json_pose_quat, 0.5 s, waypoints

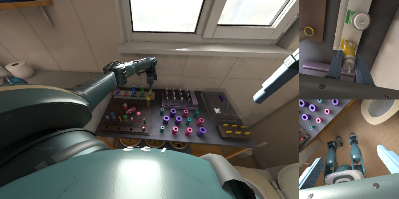R 328 -129 468, 0 0 -100, 0 -100 0, 110. L 619 359 98, 0 0 -100, 89 46 0, 25. Base. Head 32 47. Camera 97 42 604, 58 36 -73, 53 -85 0
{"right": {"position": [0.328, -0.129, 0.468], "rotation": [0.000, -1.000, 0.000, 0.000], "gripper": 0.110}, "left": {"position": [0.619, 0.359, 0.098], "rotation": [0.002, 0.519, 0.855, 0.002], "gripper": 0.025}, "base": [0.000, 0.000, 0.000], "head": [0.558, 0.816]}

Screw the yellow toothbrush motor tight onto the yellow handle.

{"left": {"position": [0.620, 0.359, 0.098], "rotation": [0.000, 0.893, 0.451, 0.003], "gripper": 0.020}}
